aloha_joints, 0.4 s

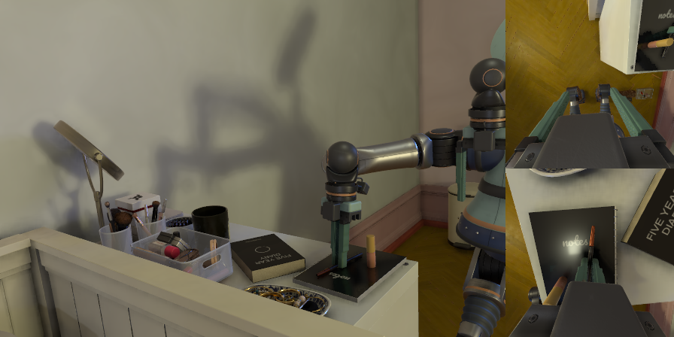R joints 84 47 -70 83 79 -101 45, 526 -296 25, 11 -2 -99, -20 -98 0, 7. L joints 123 3 -95 72 -58 97 -110, 409 -32 168, 0 0 -100, 0 -100 0, 80. Torso joints 151. Camera 1313 174 440, -73 -65 -21, -65 76 -9
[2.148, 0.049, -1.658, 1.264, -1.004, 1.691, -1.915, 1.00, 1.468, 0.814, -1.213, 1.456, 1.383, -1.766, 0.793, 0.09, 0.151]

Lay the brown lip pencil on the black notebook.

[2.148, 0.049, -1.657, 1.263, -1.003, 1.692, -1.915, 1.00, 1.469, 0.813, -1.210, 1.454, 1.389, -1.772, 0.785, 0.33, 0.150]
